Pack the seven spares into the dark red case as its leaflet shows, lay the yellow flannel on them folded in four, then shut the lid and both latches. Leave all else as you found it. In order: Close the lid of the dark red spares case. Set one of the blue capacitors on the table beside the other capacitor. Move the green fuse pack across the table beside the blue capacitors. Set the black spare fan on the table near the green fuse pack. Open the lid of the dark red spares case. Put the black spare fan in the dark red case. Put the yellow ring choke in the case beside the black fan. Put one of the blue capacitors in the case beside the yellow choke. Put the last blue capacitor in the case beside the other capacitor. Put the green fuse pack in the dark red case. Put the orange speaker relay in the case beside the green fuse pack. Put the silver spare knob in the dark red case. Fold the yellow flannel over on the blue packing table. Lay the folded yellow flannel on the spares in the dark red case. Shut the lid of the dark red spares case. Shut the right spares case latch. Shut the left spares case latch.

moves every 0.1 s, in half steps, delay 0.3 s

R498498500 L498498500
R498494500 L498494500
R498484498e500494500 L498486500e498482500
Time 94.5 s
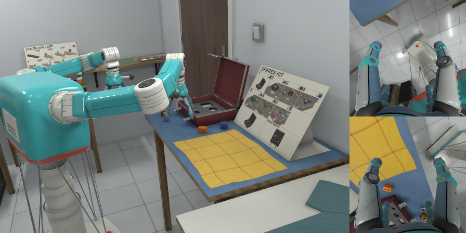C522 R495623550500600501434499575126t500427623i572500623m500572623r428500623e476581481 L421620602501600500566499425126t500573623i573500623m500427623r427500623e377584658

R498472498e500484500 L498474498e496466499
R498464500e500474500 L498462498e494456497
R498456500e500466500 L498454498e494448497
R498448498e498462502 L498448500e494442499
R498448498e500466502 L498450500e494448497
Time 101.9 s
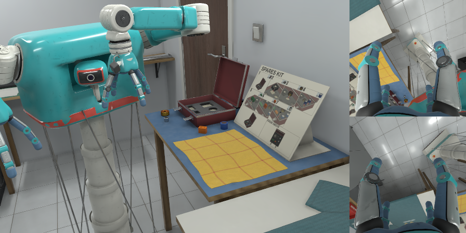C522 R411573379501600501573499568126t500427623i572500623m500572623r428500623e343536397 L462571454500600499427499432126t500573623i573500623m500427623r427500623e514527505

L501498504 B509448571
R501496504 B511450578
B513453585
R504500499 L503498499500498500500 B515455592
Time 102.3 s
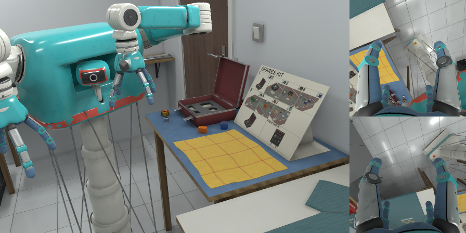C522 R421573376501600501569499573126t500427623i572500623m500572623r428500623e352536391 L467571454500600499431499428126t500573623i573500623m500427623r427500623e516527508

B517457598
B519460602
B520464605
B521467608
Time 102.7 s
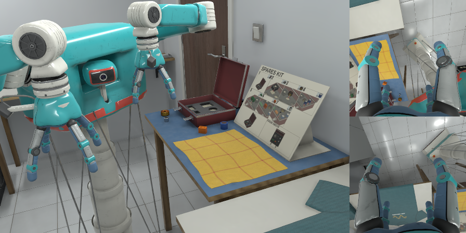C522 R449573376500600501556499583126t500427623i572500623m500572623r428500623e379537378 L481571460500600499444499417126t500573623i573500623m500427623r427500623e521527521

R502496501500498500500 B522470610
L500498503 B523474610
B524477610
B524480608
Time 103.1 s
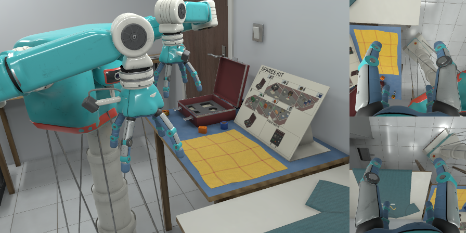C522 R486573381500600501536499593126t500427623i572500623m500572623r428500623e417537368 L499571471501600499464499407126t500573623i573500623m500427623r427500623e524527539

B524483606
R498498501 B524486602
B523489597
R498498501 B523492592
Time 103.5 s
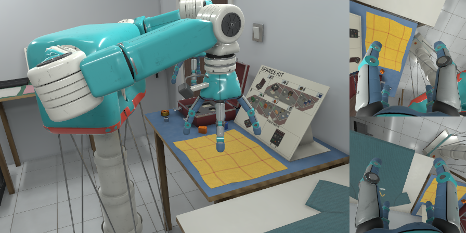C522 R524573396500600501512499599126t500427623i572500623m500572623r428500623e460537367 L514571486501600499487499401126t500573623i573500623m500427623r427500623e523527558

B522494584
B520497573
B518499561
R497498499 B515501546
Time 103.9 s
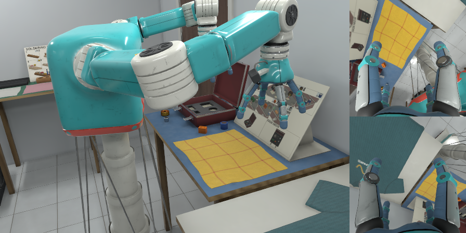C522 R554573417500600501490499599126t500427623i572500623m500572623r428500623e499537374 L525571503501600499510499400126t500573623i573500623m500427623r427500623e518527575

R497498497500502500500 B512502534
L498498499500502500500 B508504523
R495496497 B505505512
R493494496 L495496497
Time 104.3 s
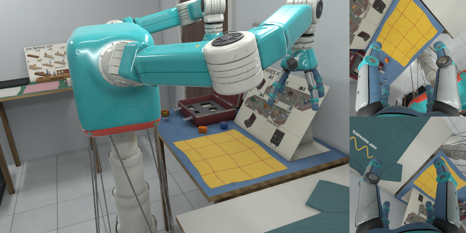C522 R575573438500600501473499596126t500427623i572500623m500572623r428500623e527537386 L532571517501600500526499403126t500573623i573500623m500427623r427500623e512527587

hold
hold
hold
B500500500 E501501
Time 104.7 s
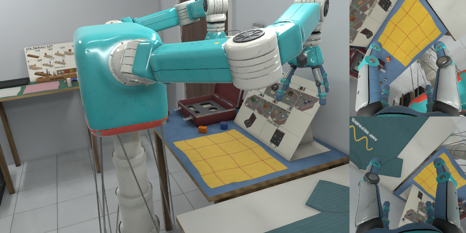C522 R580573443500600501470499595126t500427623i572500623m500572623r428500623e534536389 L534571521501600499530499405126t500573623i573500623m500427623r427500623e510527590

E514511
E539530
E572556
E604580
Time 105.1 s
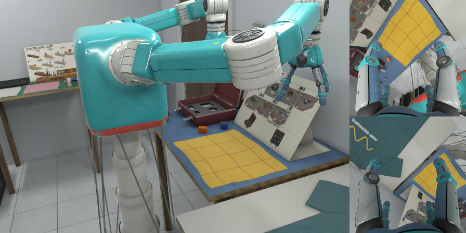C522 R580573443500600501470499595126t500427623i572500623m500572623r428500623e534536389 L534571521501600500530499405126t500573623i573500623m500427623r427500623e510527590

E628600
E642610
E643611
E632602
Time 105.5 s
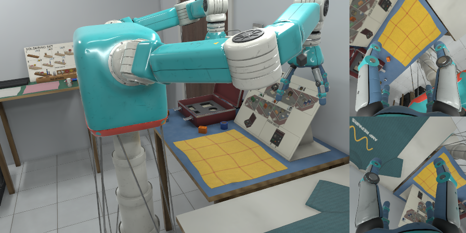C522 R580573443500600501470499595126t500427623i572500623m500572623r428500623e534536389 L534571521501600500530499405126t500573623i573500623m500427623r427500623e510527590

E610585
E578560
hold
hold
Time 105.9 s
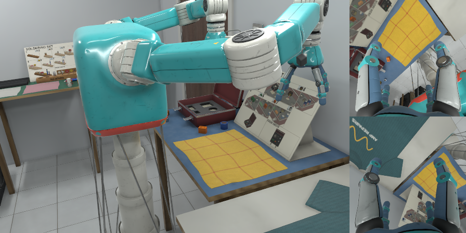C522 R580573443500600501470499595126t500427623i572500623m500572623r428500623e534536389 L534571521501600500530499405126t500573623i573500623m500427623r427500623e510527590

hold
hold
hold
hold
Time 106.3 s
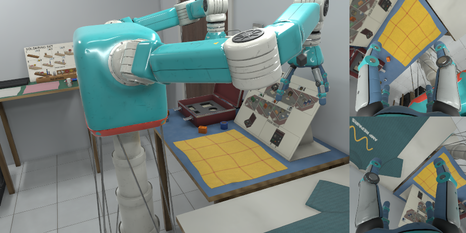C522 R580573443500600501470499595126t500427623i572500623m500572623r428500623e534536389 L534571521501600500530499405126t500573623i573500623m500427623r427500623e510527590

hold
L501500517500502500500
L504502540500506497500t500496500i496500500m500504500r504500500
L508504565502512496500t500488500i488500500m500512500r512500500
L510504584502516496500t500488500i488500500m500512500r512500500
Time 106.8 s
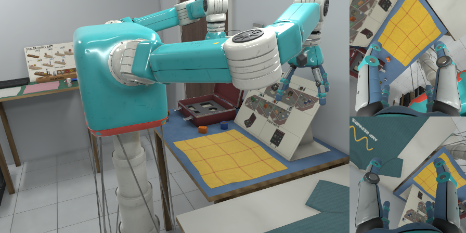C522 R580573443500600501470499595126t500427623i572500623m500572623r428500623e534536389 L534571521501600500530499404126t500573623i573500623m500427623r427500623e510527590

L513506597503518495500t500490500i489500500m500511500r511500500
L513508604503520495500t500494500i489500500m500511500r511500500
L514508606505522493500t500495500i491500500m500509500r509500500
L514506606504524492500t500495500i496500500m500504500r504500500
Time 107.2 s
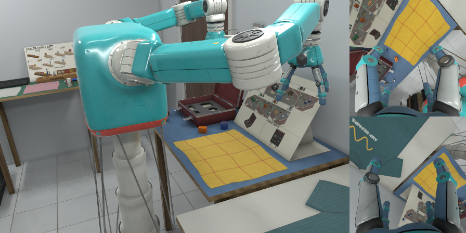C522 R580573443500600501469499595126t500427623i572500623m500572623r428500623e534536389 L536572537504600500520500402109t500561623i561500624m500439624r439500624e507529601

L513506604505526493500t500494500i497500500m500503500r503500500
L513508604507526492500t500497500i488500499m500512499r512500499
L516508604507524492500t500501500i498500500m500501500r501500500
L516508604507524492500t500497500i495500500m500505500r505500500
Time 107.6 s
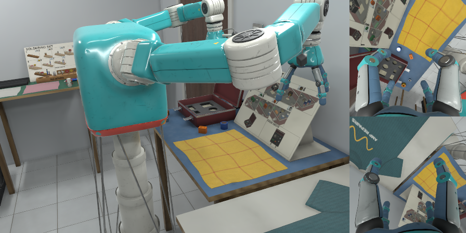C522 R580573443500600501470499595126t500427623i572500623m500572623r428500623e534536389 L540574561509600502503502400093t500554624i552500623m500448623r448500623e498531619

L514508606508526494500t500499500i505500500m500495500r495500500
L513506604508524494500m500497500r497500500
L514506606508524494500
L516506604505522493500
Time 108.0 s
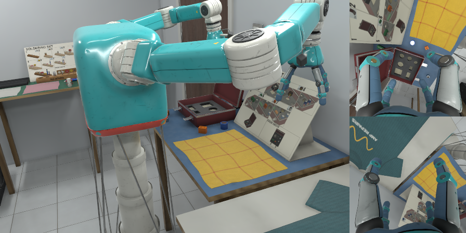C522 R580573443500600501470499595126t500427623i572500623m500572623r428500623e534536389 L544577584516599505485508401085t500551624i547500623m500453623r453500623e487534632

L519508602506520495500
L523510604508520494500
L531514598506516495500
L541514588503510498500
